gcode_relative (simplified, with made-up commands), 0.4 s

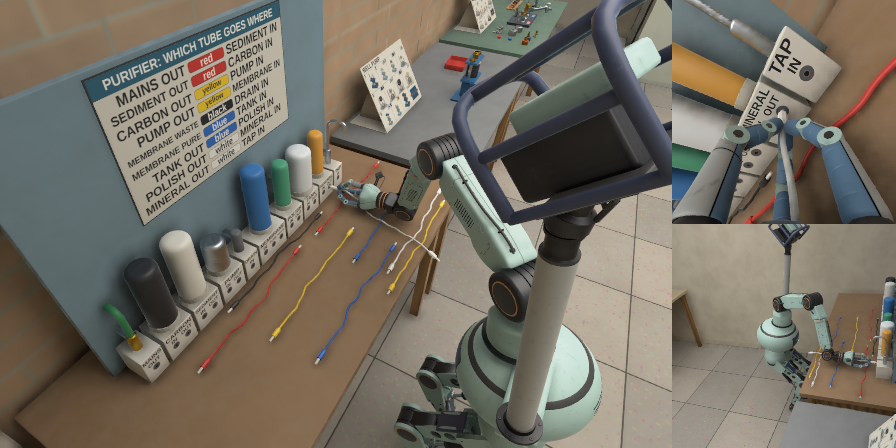R 614 -317 843, 99 2 -11, -11 0 -99, 3, tips 0 -10 147, 7 6 146, -7 6 146. Base. Camera 30 704 1766, 37 -63 -68, -86 -51 0

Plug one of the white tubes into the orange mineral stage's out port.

G91 G1 X17.4 Y0.8 Z-0.5 A-0.3 B0.2 C0.0 S0.6
M100 (thumb) 0.0 6.3 -3.6
